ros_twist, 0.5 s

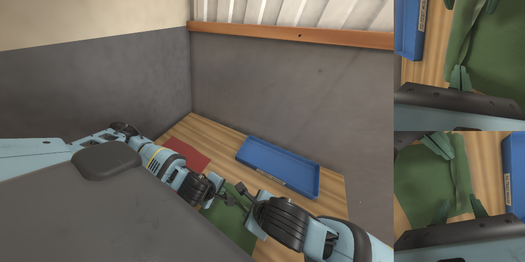R 382 -8 64, 34 20 -92, 94 0 35, 48. L 392 104 29, 56 -25 -79, -81 0 -58, 2. Base. Camera 154 49 568, 58 44 -69, 60 -80 0

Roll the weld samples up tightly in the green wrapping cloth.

right_twist: {linear: {x: 0.067, y: 0.067, z: -0.034}, angular: {x: -0.17, y: 0.63, z: -0.04}}
right_gripper: {position: 0.048}
left_twist: {linear: {x: 0.000, y: 0.000, z: 0.000}, angular: {x: 0.00, y: 0.00, z: 0.00}}
left_gripper: {position: 0.001}
cmd_vel: {linear: {x: 0.000, y: 0.000}, angular: {z: 0.000}}
